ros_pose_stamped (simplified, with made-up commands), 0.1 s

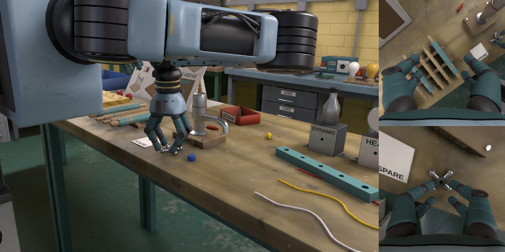R 313 -64 889, 0 0 -100, 44 -90 0, 25, tips 19 -21 131, 19 21 131, -19 21 131, -19 -21 131. L 403 210 1049, 32 -25 -91, -62 -79 0, 81, tips 18 48 131, 19 -48 131, -19 -48 131, -19 48 131. Base. Camera -170 -652 1174, 65 69 -30, 73 -68 1
right_pose: {position: {x: 0.3134, y: -0.0642, z: 0.8885}, orientation: {x: 0.974, y: 0.226, z: 0.002, w: 0.002}}
right_gripper: {position: 0.0252}
right_thumb: {thumb_x: 0.0186, thumb_y: -0.0207, thumb_z: 0.1310}
right_index: {index_x: 0.0186, index_y: 0.0207, index_z: 0.1313}
right_middle: {middle_x: -0.0186, middle_y: 0.0207, middle_z: 0.1311}
right_ring: {ring_x: -0.0186, ring_y: -0.0208, ring_z: 0.1313}
left_pose: {position: {x: 0.4031, y: 0.2096, z: 1.0488}, orientation: {x: 0.925, y: -0.318, z: 0.196, w: 0.069}}
left_gripper: {position: 0.0805}
left_thumb: {thumb_x: 0.0182, thumb_y: 0.0483, thumb_z: 0.1313}
left_index: {index_x: 0.0186, index_y: -0.0484, index_z: 0.1310}
left_middle: {middle_x: -0.0186, middle_y: -0.0482, middle_z: 0.1314}
left_ring: {ring_x: -0.0186, ring_y: 0.0485, ring_z: 0.1310}
base: {forward: 0.0000, left: 0.0000, turn_left: 0.000}

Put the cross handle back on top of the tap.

right_pose: {position: {x: 0.3129, y: -0.0643, z: 0.8766}, orientation: {x: 0.973, y: 0.229, z: 0.002, w: 0.002}}
right_gripper: {position: 0.0255}
right_thumb: {thumb_x: 0.0186, thumb_y: -0.0209, thumb_z: 0.1311}
right_index: {index_x: 0.0186, index_y: 0.0209, index_z: 0.1313}
right_middle: {middle_x: -0.0186, middle_y: 0.0208, middle_z: 0.1313}
right_ring: {ring_x: -0.0186, ring_y: -0.0207, ring_z: 0.1313}
left_pose: {position: {x: 0.4032, y: 0.2095, z: 1.0488}, orientation: {x: 0.925, y: -0.318, z: 0.196, w: 0.069}}
left_gripper: {position: 0.0809}
left_thumb: {thumb_x: 0.0181, thumb_y: 0.0485, thumb_z: 0.1313}
left_index: {index_x: 0.0186, index_y: -0.0487, index_z: 0.1310}
left_middle: {middle_x: -0.0186, middle_y: -0.0485, middle_z: 0.1313}
left_ring: {ring_x: -0.0186, ring_y: 0.0482, ring_z: 0.1307}
